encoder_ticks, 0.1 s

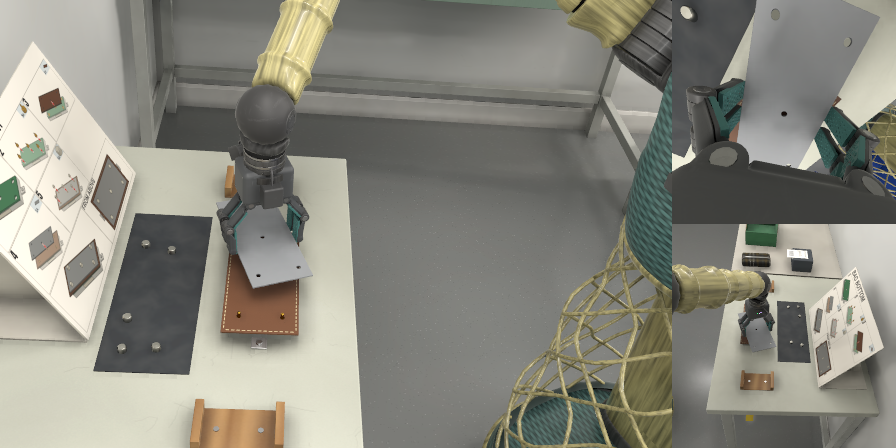R joints 124 45 34 105 109 56 -42, 726 -329 63, -1 0 -100, -100 10 1, 98. Torso joints 637. Base. Camera 1141 586 918, -40 -66 -63, -89 45 9
3459,2561,2430,3240,3286,2689,1566,98,637,0,0,2048

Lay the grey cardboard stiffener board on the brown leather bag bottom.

3451,2528,2435,3230,3305,2675,1674,92,637,0,0,2048
